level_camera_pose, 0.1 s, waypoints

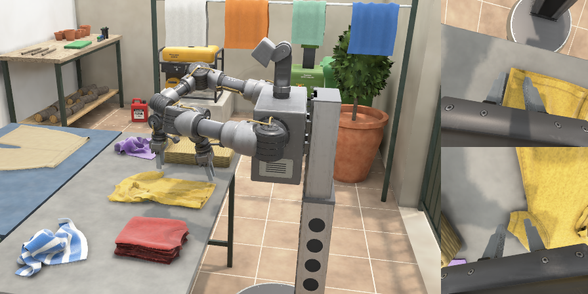R -259 862 1948, -1 100 0, -18 0 -98, 34. L -27 878 1866, 27 96 0, -17 5 -98, 32. Base. Camera 923, 1 37 93, 100 -1 0
R435715737499600500482500402034 L493720717527596500483505402032 B500500500

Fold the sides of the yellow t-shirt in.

R435719736499600500483500401034 L493722717526596500483505402032
